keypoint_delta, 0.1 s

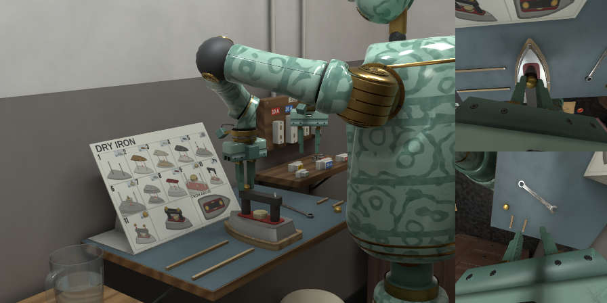R 238 343 1636, 0 100 -1, -98 0 19, 35. L 38 390 1416, 1 100 0, 85 0 53, 21. Base. Camera 525, -1 21 98, 100 3 0

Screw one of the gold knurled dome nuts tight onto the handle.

R500500500 L499500500509501505492501493 B500500500
